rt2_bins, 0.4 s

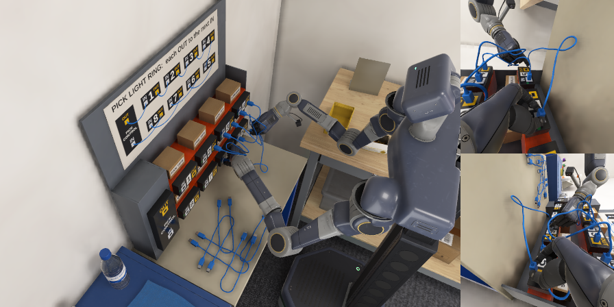R 620 -242 105, 71 0 -71, 0 100 0, 3, tips 15 34 125, 16 59 126, 7 45 62, -10 44 55, -22 42 50. L 642 -25 109, 69 -3 -72, 0 100 -4, 2, tips 15 -34 125, 16 -59 127, 7 -45 63, -10 -43 55, -22 -42 51. Base. Camera 193 839 1280, 30 -58 -76, -89 -46 1

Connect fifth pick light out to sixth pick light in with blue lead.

0 130 129 130 134 129 132 255 128 128 128 128 128 128 128 128 128 128 128 128 128 128 128 128 128 128 128 128 128 255 126 151 137 124 104 139 128 128 127 128 128 128 128 128 128 128 128 128
